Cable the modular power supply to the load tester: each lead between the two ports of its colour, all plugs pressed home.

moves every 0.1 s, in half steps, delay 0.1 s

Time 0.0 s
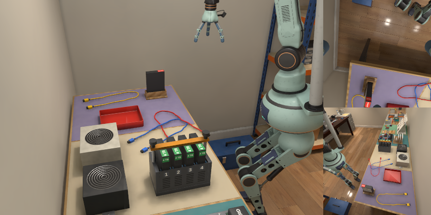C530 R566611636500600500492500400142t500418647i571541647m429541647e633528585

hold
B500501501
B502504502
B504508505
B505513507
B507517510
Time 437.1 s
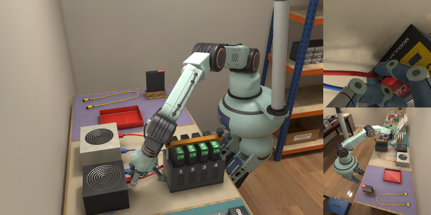C530 R475676433461591511410464475016t500529602i511500642m492497647e542588495

R496494501
R497492501
R500492500
R500494500
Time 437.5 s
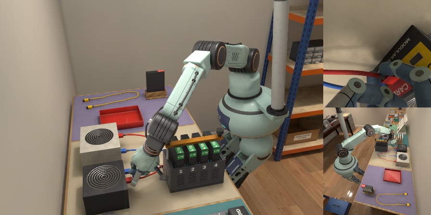C530 R476675433460591510410464475023t500529603i516513646m491497647e543586495

R501496503i490490501m498500500
R505498504i494480501m497501500
R506498502i494480500m496502500
Rm499501500
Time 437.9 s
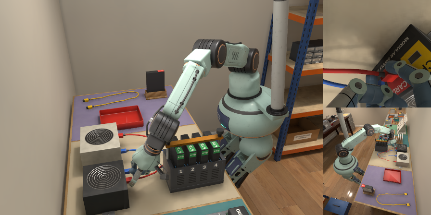C530 R477674433460591510410463476022t500529602i516507650m488497647e543585495

Ri495495498m501500500
Ri498497499m502501500
Ri491496498m507506498
Ri483495494
Ri479497490
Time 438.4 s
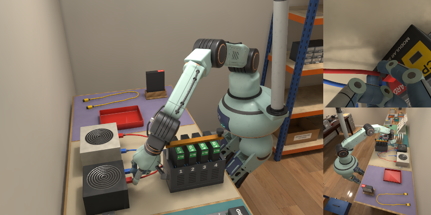C530 R477674433460591511410463476017t500529602i510501648m490499646e543585495

Ri478500488m508506498
Ri481505490m512509497
Ri484508491m517512495
Ri485511492m520512494
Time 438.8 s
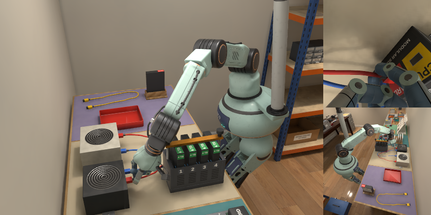C530 R477675433460591511410464476015t500528603i507502648m490501646e543585495

Ri484511492m522510493
Ri481509490m524509492
Ri478506488m524507491
Ri474503485m524505490
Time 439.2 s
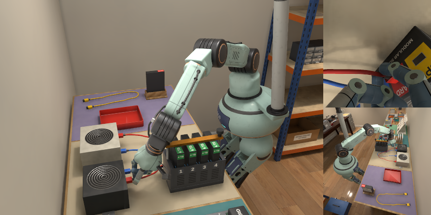C530 R478675434461591511410464476016t500529602i511506648m494505646e543584495

hold
hold
R493496496
R495496496
R497496497
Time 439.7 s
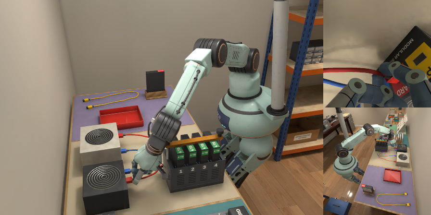C530 R478675434461591511410464476016t500528603i511506647m495505646e544584495

R497496497
R497496497
hold
hold
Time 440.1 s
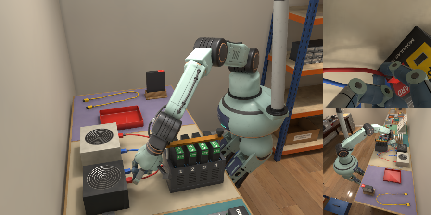C530 R478675434461591511410464476017t500529602i511507647m496506646e544584496

R499496497499500496500
R501496498501500492500
R502498501501500490500m499496499
R502498501501500490500m497492497
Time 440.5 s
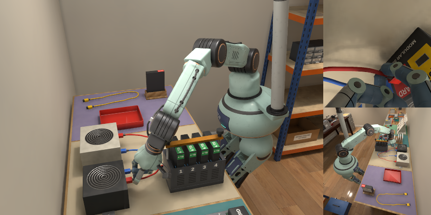C530 R479675434466593512408469475019t500529603i511509648m495508647e543585496

Rm497487495
R499496502501500498500m501493496
Rm504499499
Rm504502500
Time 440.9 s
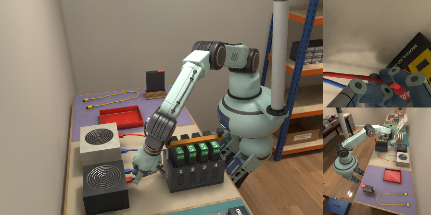C530 R480676433469594512407472474017t500529602i503510644m490501645e542586495

Ri501503498m493508501
Ri512506499m488511501
Ri512506499
Ri510508498
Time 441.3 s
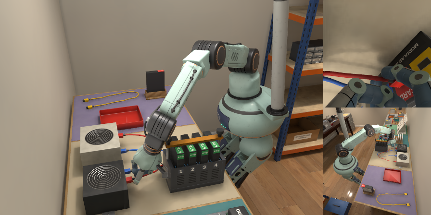C530 R479675434468594512407472475029t500529602i512513644m482510646e542586496

Ri509510496
R500502500i507503501
Ri504497503
Ri502493505
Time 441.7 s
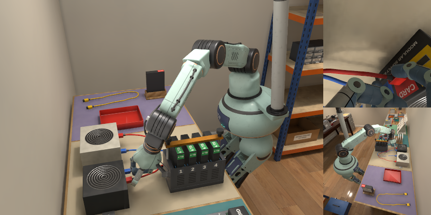C530 R479675434468594512407472475038t500529602i521519643m479512647e542586496

Ri500494503
hold
Ri499498501
hold
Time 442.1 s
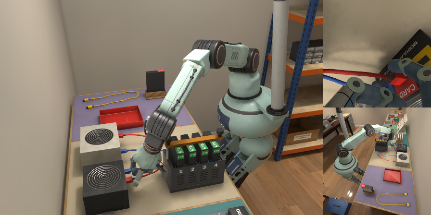C530 R479675434468594512407472475036t500528603i521514647m479512647e542586496

Ri500499500
R500496500499502497500
R497472501492508487500
R495444503485514476500
R494418513481508468500
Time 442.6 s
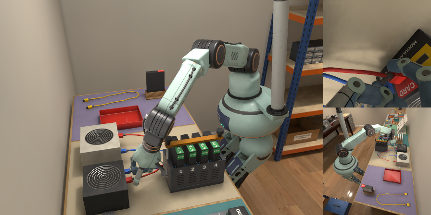C530 R479671434475596509405477480036t500529602i521513647m479512647e540584498

R489402526481500468500
R476408560487494483500
R463430593494492498500
R454452613499492504500
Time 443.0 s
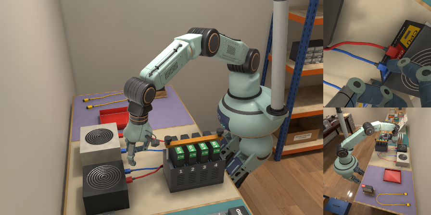C530 R476652443491600498402491481036t500528603i521513647m479512647e537569511

R450474620500494506500
R449492622499492508500
R449500624499492508500
R449504624498492508500
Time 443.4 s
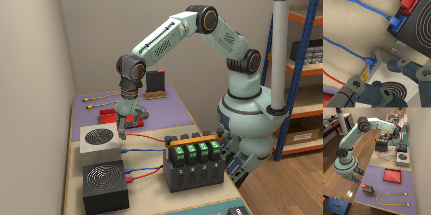C530 R465647469486599496404485475036t500529602i521513647m479512647e537557527

R448506626498492508500
R450506627499492508500
R451506623499492510500
R449506624499492510500
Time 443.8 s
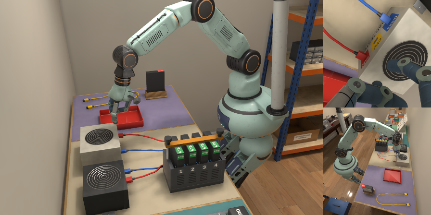C530 R454648497481598493407479470036t500529602i521513647m479512647e535551540

R448506626499490508500
R448506626499490508500
R449510624499492508500
R445518623499492508500
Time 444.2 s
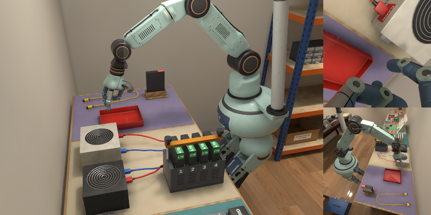C530 R442650524475596489411473464036t500528603i521513647m479512647e532551552

R442526620498492508500
R440538613498492508500
R439548608500492506500
R439552604501492504500
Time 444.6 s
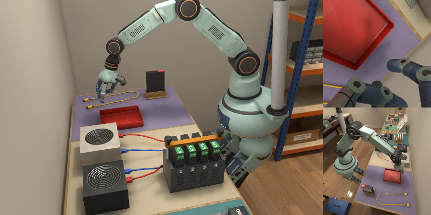C530 R429657549471595485415468459036t500529602i521513647m479512647e523559562

R439554604499494504500
R444548593498494506500
R450542582498494506500
R458536570499494504500
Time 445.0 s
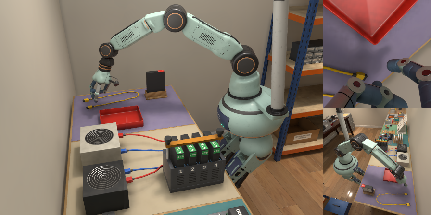C530 R416667570469594482418465455036t500528603i521513647m479512647e513575573

R464532558
R472524546501498503500
R481518534501498504500
R490508518
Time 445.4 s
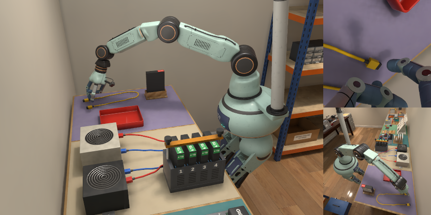C530 R409674582469593481420463453036t500529602i521513647m479512647e509586579

hold
R498498499500500500500
hold
hold
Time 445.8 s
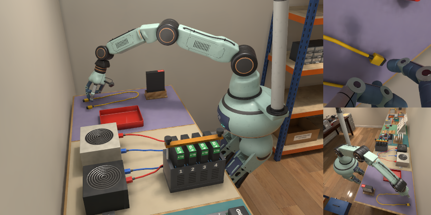C530 R408674584468593481420463452036t500528603i521513647m479512647e508587580

R496520499500506500500
R492538498500512500500
R493546496500512500500
R494542498500510500500
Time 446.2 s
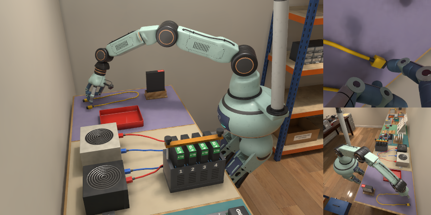C530 R407679583467593483418463457036t500529602i521513647m479512647e507591579

R498532499
R500520500
R500510500
hold
